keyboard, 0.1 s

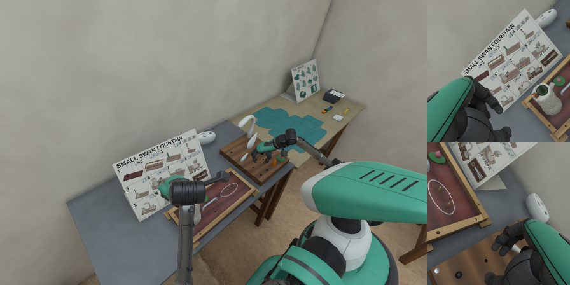R 283 809 752, -1 100 1, -95 -1 31, 33, tips 15 23 124, 24 71 126, 6 70 126, -10 40 66, -22 39 60. L -77 567 350, 0 100 1, 48 1 -88, 12, tips 15 -28 124, 15 -66 126, 7 -43 74, -10 -40 66, -21 -39 60. Base. Camera 889, 3 67 74, 100 -4 0

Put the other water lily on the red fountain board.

R> d21 r1 w12
